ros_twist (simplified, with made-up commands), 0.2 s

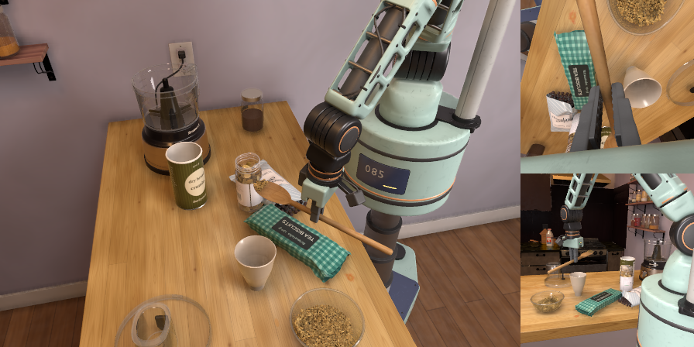R 528 -16 1211, 0 -7 -100, 100 3 0, 11. Camera 1099 248 1841, -64 -45 -63, -56 83 -2

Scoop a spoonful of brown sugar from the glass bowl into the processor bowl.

twist: {linear: {x: -0.043, y: -0.204, z: 0.096}, angular: {x: -0.02, y: 0.03, z: -0.43}}
gripper: {position: 0.000}
